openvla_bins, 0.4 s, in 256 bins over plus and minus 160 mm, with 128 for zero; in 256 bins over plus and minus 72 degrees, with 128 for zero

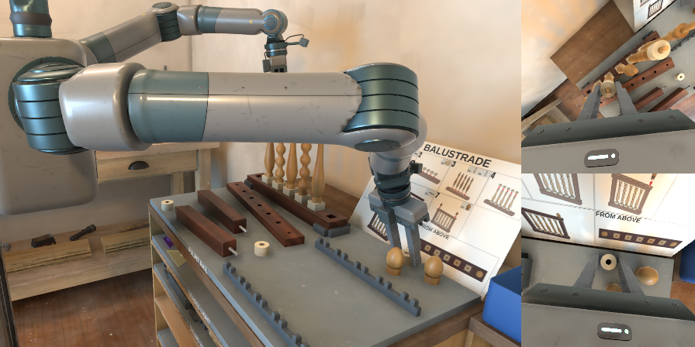R 345 192 952, 30 84 46, 49 27 -83, 45. L 67 -195 1246, 11 95 30, 0 30 -95, 35. Base. Camera 497, 3 -95 -30

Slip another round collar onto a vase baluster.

128 128 128 128 128 128 44 128 128 128 128 128 128 93 128 128 128
